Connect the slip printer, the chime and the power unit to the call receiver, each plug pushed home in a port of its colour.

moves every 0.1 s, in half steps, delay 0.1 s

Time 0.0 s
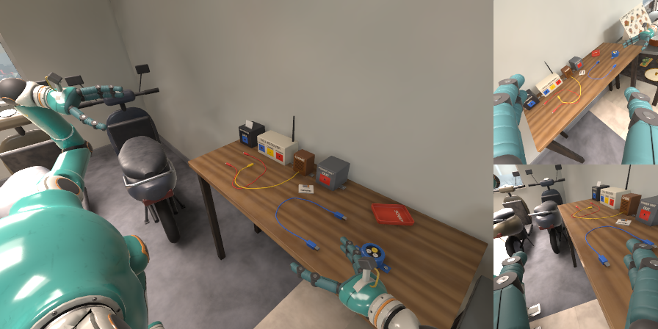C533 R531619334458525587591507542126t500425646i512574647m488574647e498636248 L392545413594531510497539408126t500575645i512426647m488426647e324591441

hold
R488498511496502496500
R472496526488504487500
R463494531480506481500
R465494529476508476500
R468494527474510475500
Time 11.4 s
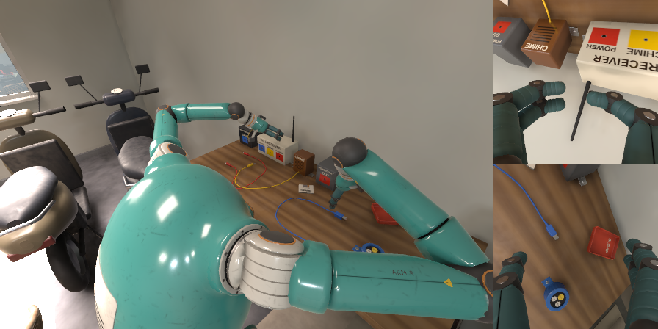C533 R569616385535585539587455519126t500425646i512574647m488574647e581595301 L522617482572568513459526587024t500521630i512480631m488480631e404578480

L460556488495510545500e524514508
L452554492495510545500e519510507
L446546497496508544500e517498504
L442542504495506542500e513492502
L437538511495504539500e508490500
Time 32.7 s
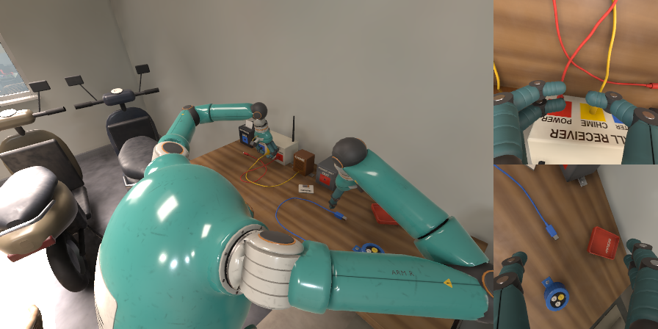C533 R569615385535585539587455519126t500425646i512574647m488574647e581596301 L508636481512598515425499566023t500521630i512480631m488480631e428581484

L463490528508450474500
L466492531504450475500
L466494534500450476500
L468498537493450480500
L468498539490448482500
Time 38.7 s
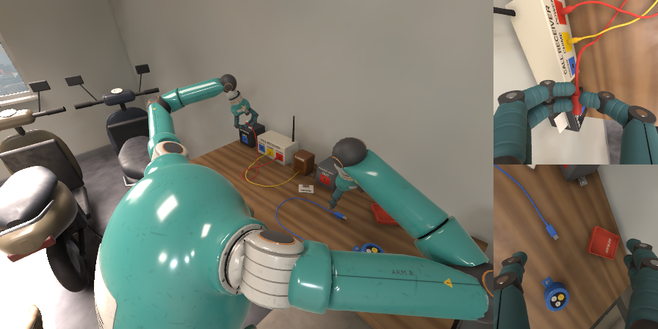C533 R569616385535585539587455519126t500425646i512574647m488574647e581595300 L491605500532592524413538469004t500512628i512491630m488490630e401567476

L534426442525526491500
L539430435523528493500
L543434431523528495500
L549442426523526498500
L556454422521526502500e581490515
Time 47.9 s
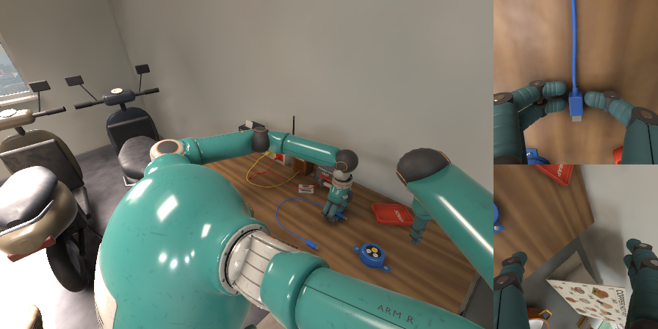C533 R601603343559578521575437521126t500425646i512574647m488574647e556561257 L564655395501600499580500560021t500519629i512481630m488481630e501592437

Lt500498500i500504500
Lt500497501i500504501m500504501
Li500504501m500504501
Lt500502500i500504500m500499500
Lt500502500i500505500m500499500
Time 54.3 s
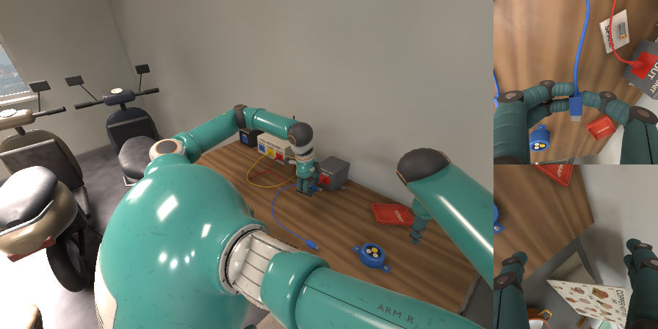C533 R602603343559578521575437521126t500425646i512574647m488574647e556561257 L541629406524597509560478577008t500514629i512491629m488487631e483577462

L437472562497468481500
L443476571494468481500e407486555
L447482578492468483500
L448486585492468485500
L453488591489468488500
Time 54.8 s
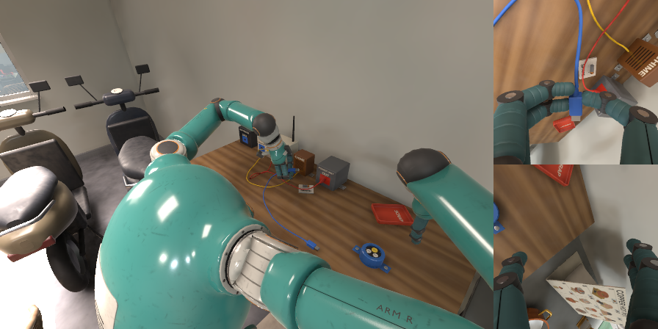C533 R601603343559578521575437521126t500425646i512574647m488574647e556561257 L525622424539591515531472591008t500514629i512491629m488487631e459574476

L457494596486468491500
L460500599485466495500
L461504597483466499500
L463506596483468505500
L466510593483468508500
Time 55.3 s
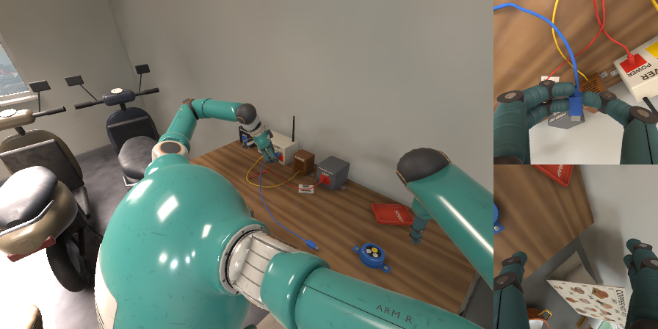C533 R601603343559578521575437521126t500425646i512574647m488574647e556561257 L514620450540590515499484599008t500514629i512491629m488487631e428574483

L464514589484468509500e441490494
L463518585484470512500e456490494
L465520580484470515500
L464524576485470516500
L464528573485470516500
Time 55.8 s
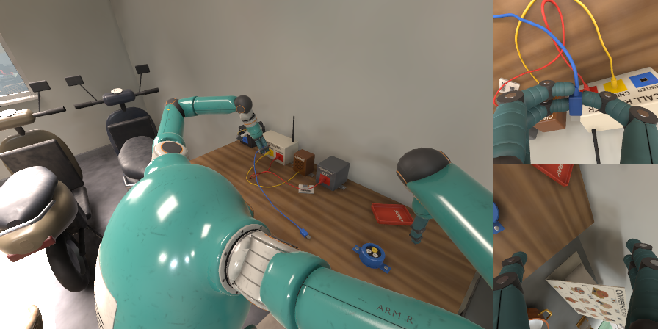C533 R601603343559578521575437521126t500425646i512574647m488574647e556561257 L504624473527596511471498596008t500514629i512491629m488487631e414572481

L464530570486470518500
L464540573486472521500
L468548575488476522500
L480556567491482519500
L492558556495488515500
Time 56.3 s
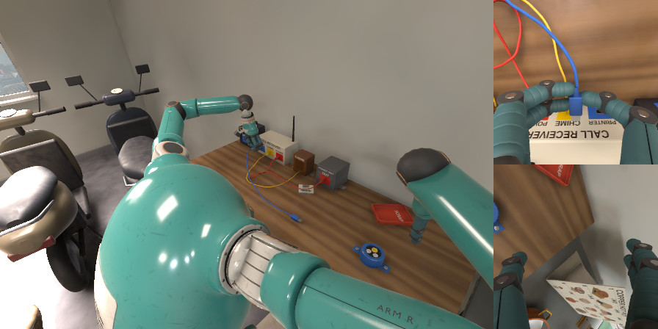C533 R601603343559578521575437521126t500425646i512574647m488574647e556561257 L494633491510599503449503586008t500514629i512491629m488487631e414576482

L502552538498494510500
L509540525500498506500e525514504
L508522512
hold
hold
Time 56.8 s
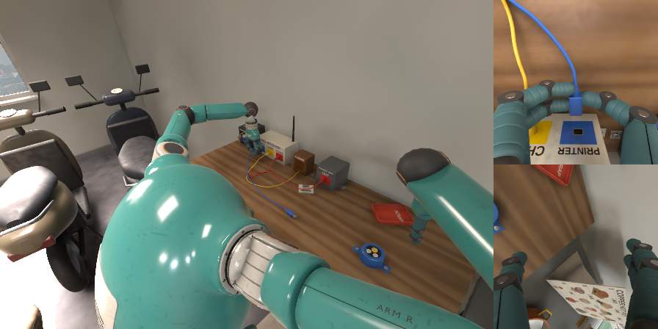C533 R602603343559578521575437521126t500425646i512574647m488574647e556561257 L493646502499600499442500582008t500514629i512491629m488487631e421581483

hold
hold
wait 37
L501500501
L505500506
L508500509499502499500
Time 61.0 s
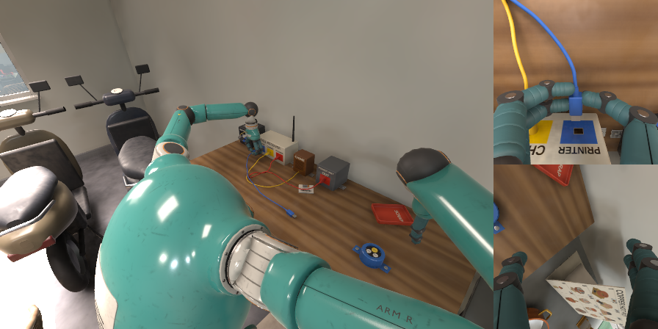C533 R601603343559578521575437521126t500425646i512574647m488574647e556561257 L493646502499600499442500582008t500514629i512491629m488487631e421581483

L507500510
L505500509500500497500
L507500510
L507500510
L510500508
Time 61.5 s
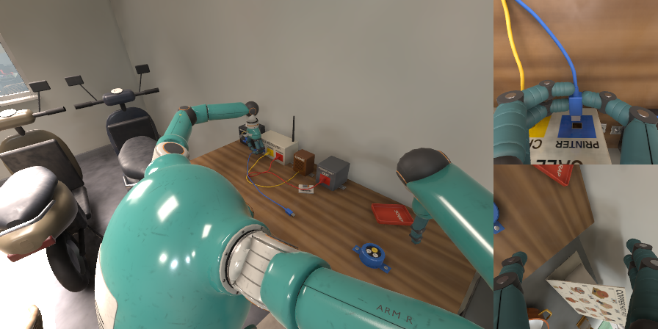C533 R601603343559578521575437521126t500425646i512574647m488574647e556561257 L495646505501600499443501582008t500514629i512491629m488487631e423582483

L508498506
L508498506
L508500506
L510500508
L510500508
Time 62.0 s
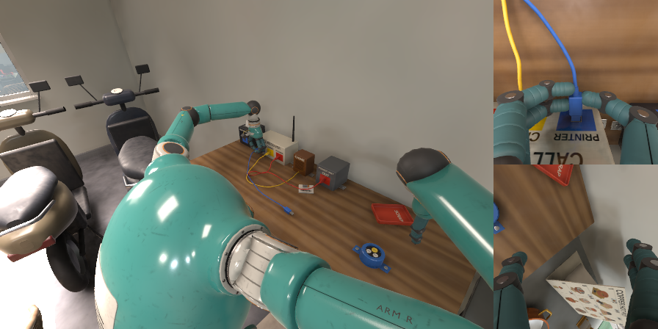C533 R601603343559578521575437521126t500425646i512574647m488574647e556561257 L498646507501600499443501582008t500514629i512491629m488487631e426583484

L510500508
L514500509
L515498511
L515500511
L516498512
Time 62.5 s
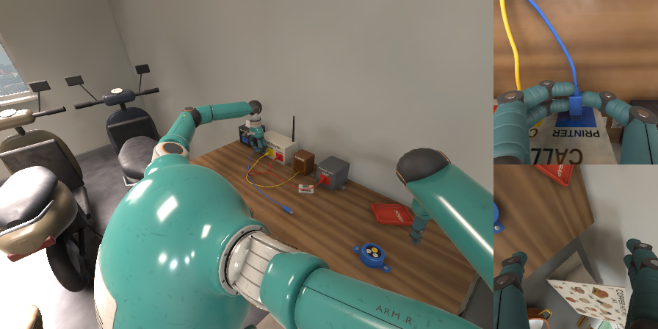C533 R601603343559578521575437521126t500425646i512574647m488574647e556561257 L499646508500600499443501582008t500514629i512491630m488487631e428584484

L516498512
hold
hold
hold
L514500509t500481486i500515491m500519489
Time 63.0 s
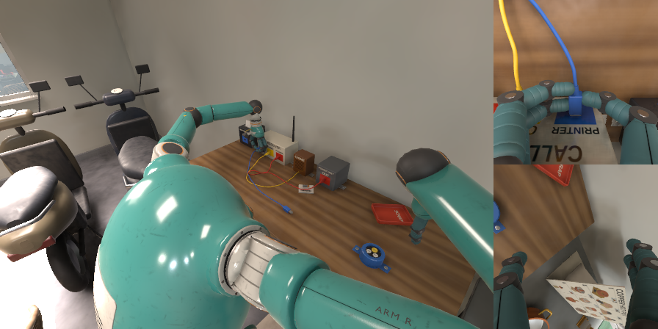C533 R601603343559578521575437521126t500425646i512574647m488574647e556561257 L500646509500600499443501582008t500514629i512491629m488487631e429584484

L514498509t500480486
L515498511t500479485i500516490
L518498511m500520488
L519498512
L521498514
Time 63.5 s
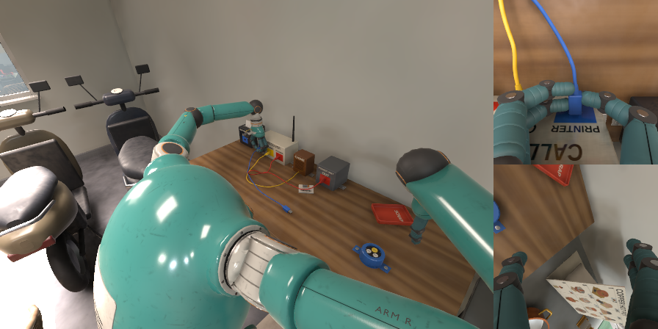C533 R601603343559578521575437521126t500425646i512574647m488574647e556561257 L500646509500600499443501582008t500514629i512491630m488487631e430584484

hold
hold
L507498505
L496498496
L495498494
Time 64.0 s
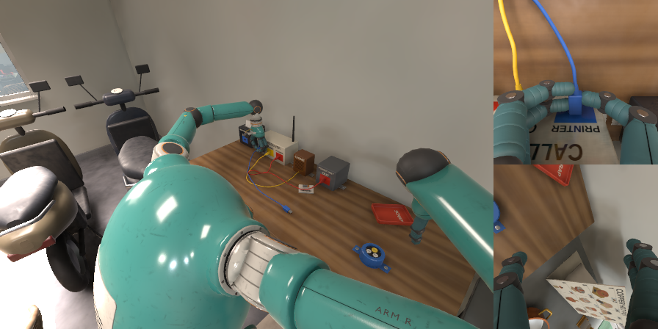C533 R601603343559578521575437521126t500425646i512574647m488574647e556561257 L500646509501600500443501582008t500514630i512491630m488487631e429584484

hold
hold
L499498499500500500500
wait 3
Lt500479484i500516490
Lt500483488i500512493m500516491
Lt500495495i500501498m500505496
Lt500505499i500491500m500495499
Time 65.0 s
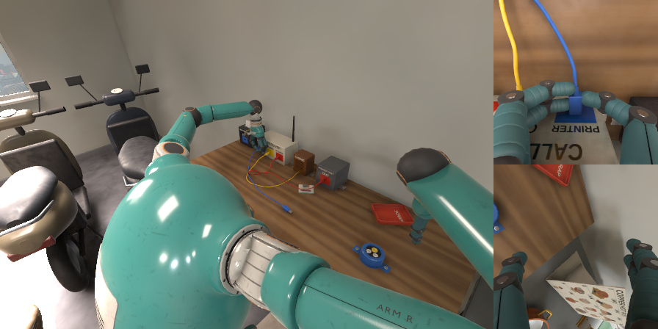C533 R602603344559578521575437521126t500425646i512574647m488574647e556561257 L500646509501600499443501582008t500514630i512491630m488487631e428584484

Lt500508500i500489501m500493499
Lt500508500i500488501m500492499
Lt500505501i500494501m500495500
Lt500501500i500498500m500498500
L499500499
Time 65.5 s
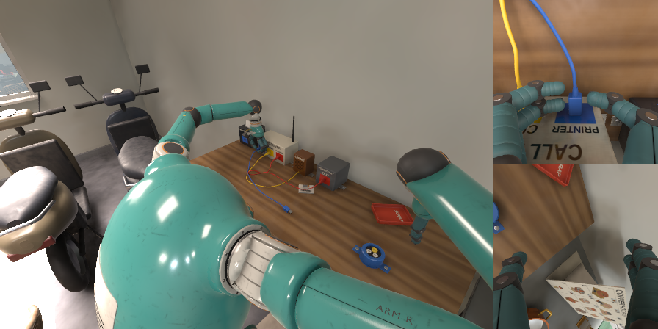C533 R601603343559578521575437521126t500425646i512574647m488574647e556561257 L499646508501600499443501582026t500522629i512479631m488479630e428584484

L487486482500502500500t500499500i500501500
L471466459501504499500
L474458432508514490500
L486460410515526484500t500502500i500498500m500499500
L502470401519538483500
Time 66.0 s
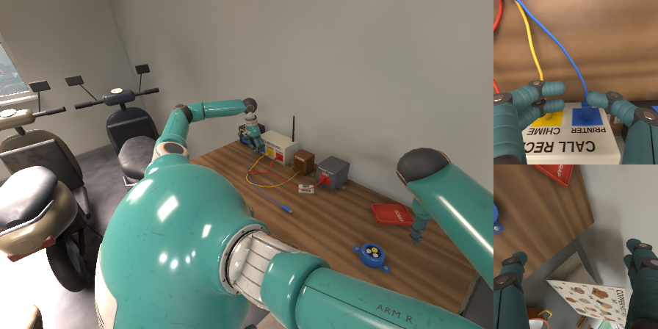C533 R601603344559578521575437521126t500425646i512574647m488574647e556561257 L495639498506600503449500586025t500521629i512480630m488479630e419580483

L513482402522546483500
L520490403523550487500
L523492403523552490500
L526492401523554495500e529500506
L529494398520554501500e553504508
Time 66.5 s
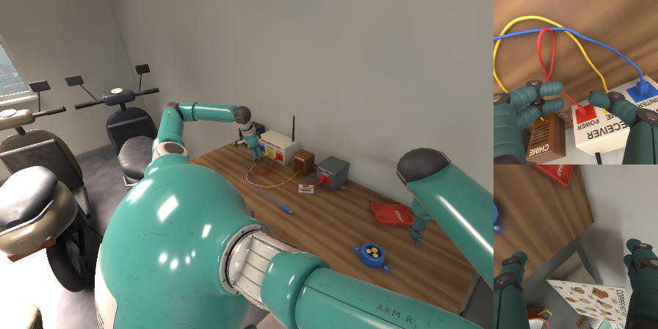C533 R601603343559578521575437521126t500425646i512574647m488574647e556561257 L500635472524595518490484598028t500523629i512478630m488478630e412576481

L531496397515556508500
L532498398513556515500
L532500401509554519500
L533498400506554522500
L532500401503554521500
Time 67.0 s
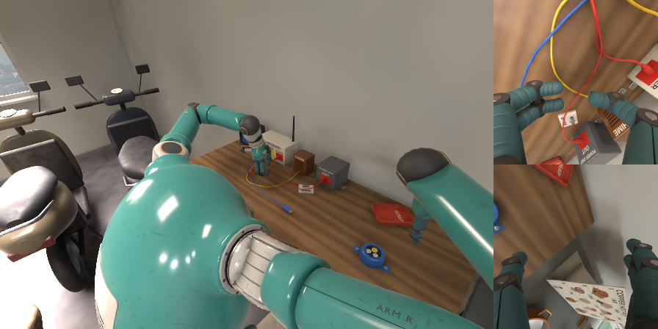C533 R602603343559578521575437521126t500425646i512574647m488574647e556561257 L508634444523596517541474587028t500523629i512478630m488478630e434579483

L530506402500554521500
L530512405495552524500e602506467
L530516408492550526500
L530526417489540524500
L525538426488528519500
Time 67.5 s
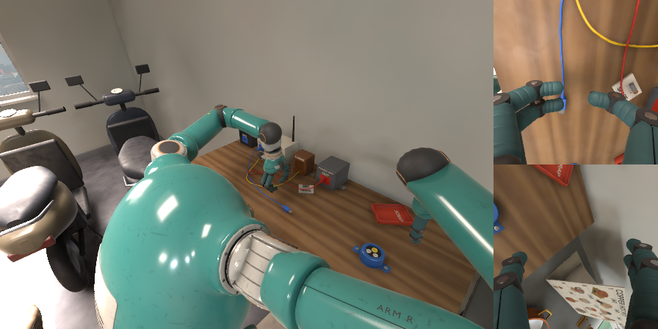C533 R601603343559578521575437521126t500425646i512574647m488574647e556561257 L516636418507600506582490557028t500523629i512478630m488478630e463581475

L518542446491516514500
L512538465
L505524485
L500510494
hold
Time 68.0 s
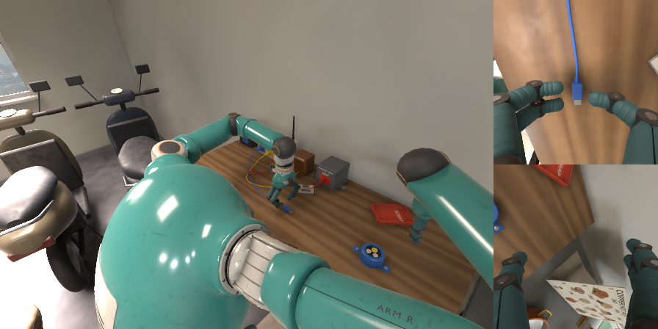C533 R602603343559578521575437521126t500425646i512574647m488574647e556561257 L519645408500600501587500549028t500523629i512478630m488478630e476588468

hold
L501518501497502500500
L504536502
L504540502497502500500
L503534500
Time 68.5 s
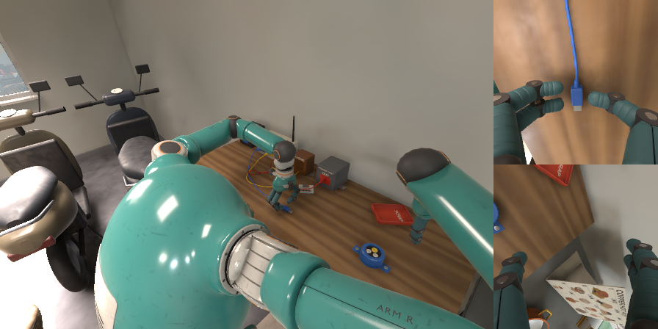C533 R601603343559578521575437521126t500425646i512574647m488574647e556561257 L519650407500600499588501548028t500523629i512478630m488478630e475591468

L500524500
L500516500
hold
hold
Lt500495501i500503501m500503501
Lt500494501i500504501m500504501
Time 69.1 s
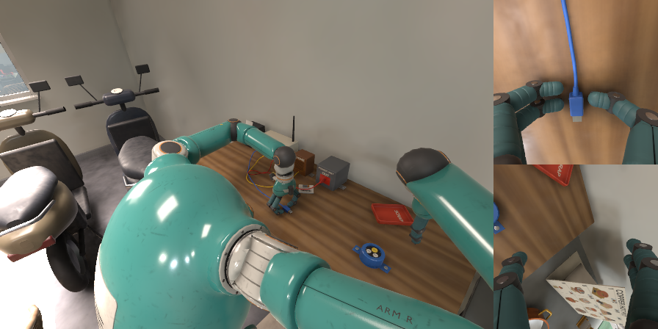C533 R601603343559578521575437521126t500425646i512574647m488574647e556561257 L520654407500600499588500548028t500523629i512478630m488478630e475594468

Li500504501
Lt500497500i500505500m500505500
Lt500498500i500505500m500505500
Lt500498500i500505500m500505500
Lt500498500i500504500m500505500
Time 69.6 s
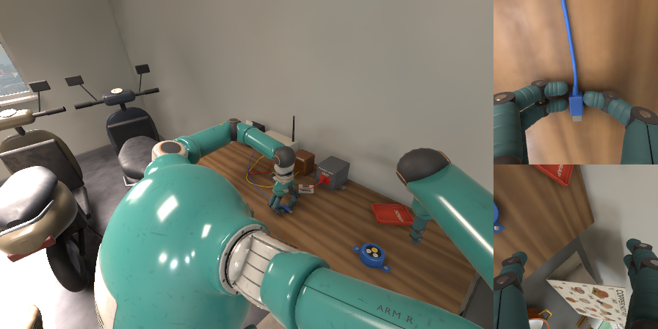C533 R601603343559578521575437521126t500425646i512574647m488574647e556561257 L520654407500600499588500548017t500518629i512483630m488483630e475594468

L499504501t500497500i500504500m500505500
Lt500502500i500504500m500499500
Li500504500m500499500
Lt500498499i500501500m500502499
Lt500491496i500504498m500507497
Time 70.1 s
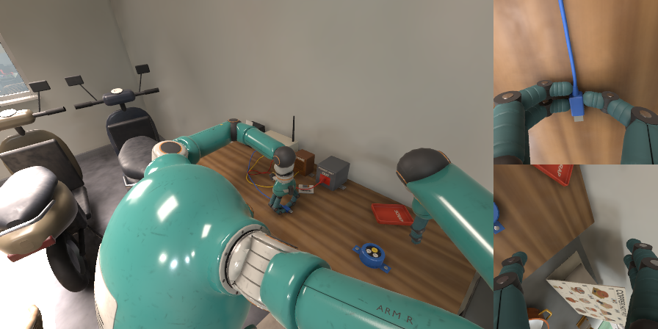C533 R601603343559578521575437521126t500425646i512574647m488574647e556561257 L520654407500600499588500548012t500517629i512489630m488487630e475595468

Lt500486493i500507496m500511495
Lt500485492i500510494m500512494
hold
Li500510495m500513494
hold
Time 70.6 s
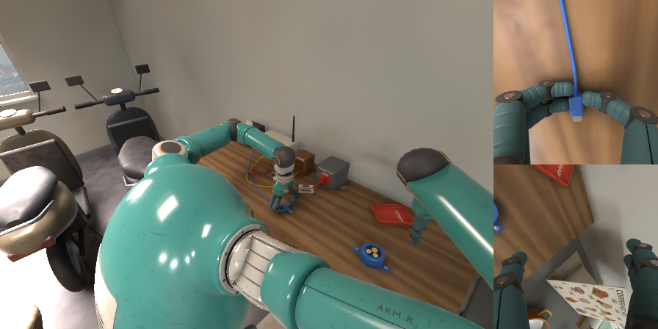C533 R601603343559578521575437521126t500425646i512574647m488574647e556561257 L520654407500600499588500548009t500515629i512490629m488487630e475595469

hold
hold
hold
hold
hold
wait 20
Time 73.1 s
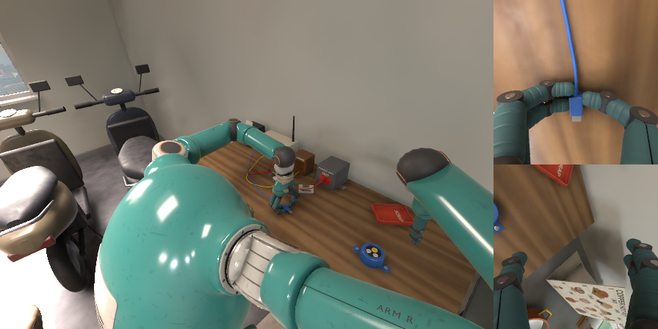C533 R601603343559578521575437521126t500425646i512574647m488574647e556561257 L520654407500600499588500548008t500515629i512491629m488487630e475595469

hold
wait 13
L492476518503500500500
L484450539504498499500
L473442562507490493500t500485491i500510495m500514493
L463452582511482488500
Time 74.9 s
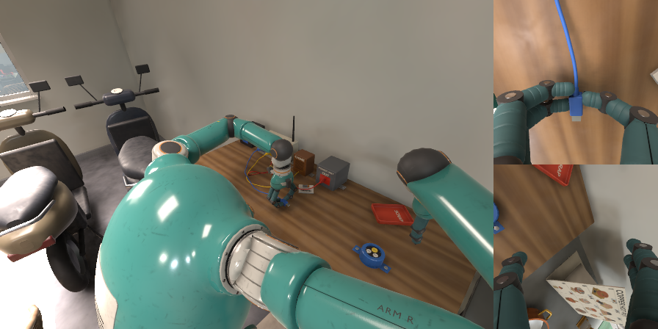C533 R602603343559578521575437521126t500425646i512574647m488574647e556561257 L517648413501600501587498549008t500515629i512491629m488487630e472591471

L459460594512472484500e406458545
L458470597511462482500e398462539
L458476597509456483500
L457480598506454483500
L457486598504454483500
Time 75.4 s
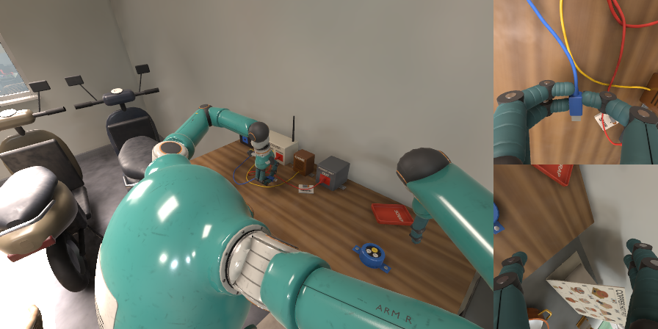C533 R602603343559578521575437521126t500425646i512574647m488574647e556561257 L507639439514598513566481573008t500514629i512491630m488487631e446581481

L458488600504454483500
L458492600501454483500
L458494600498456483500
L457496601497456484500
L457498601495456486500
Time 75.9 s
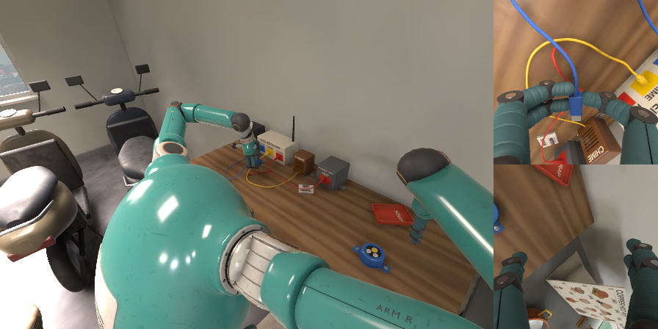C533 R602603343559578521575437521126t500425646i512574647m488574647e556561257 L496636466522595521526473593008t500514629i512491630m488487631e416576482

L457502601489456491500
L455504600485454495500
L455504600483454499500
L455506600480456502500
L455510600478456506500
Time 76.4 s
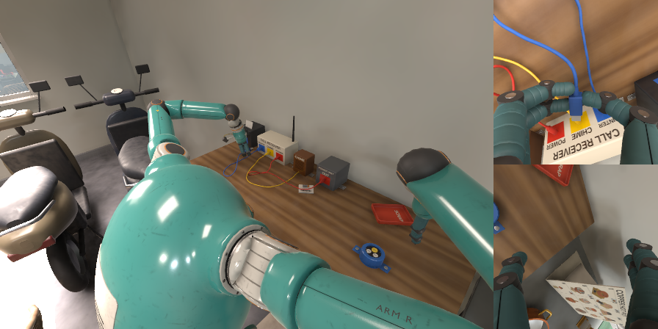C533 R601603343559578521575437521126t500425646i512574647m488574647e556561257 L484637493518597518484485597008t500514629i512491630m488487631e399571476

L455512600477454510500
L457514598480456513500e528514513
L457518598482462513500e536518516
L464520592487472512500e543524518
L473524581488482511500
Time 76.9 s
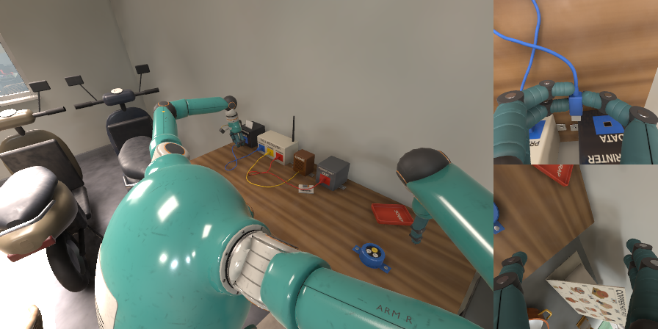C533 R602603343559578521575437521126t500425646i512574647m488574647e556561257 L472641520504600503448499586008t500514629i512491630m488487631e404574479

L488524562494490508500
L502522541498496504500
L505512520
hold
hold
